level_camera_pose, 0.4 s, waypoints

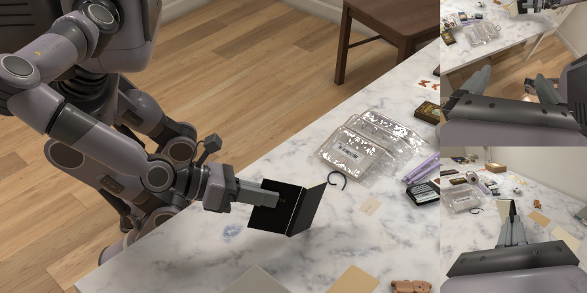R 52 725 731, 95 32 -1, 7 -25 -96, 5. L 46 531 1345, 3 67 -74, -100 -2 -6, 94. Camera 839, -3 63 77, 100 5 0
R513681433595532499507475404005 L512633586503567426400498494094

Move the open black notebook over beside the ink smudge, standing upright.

R508683429599509510512473404000
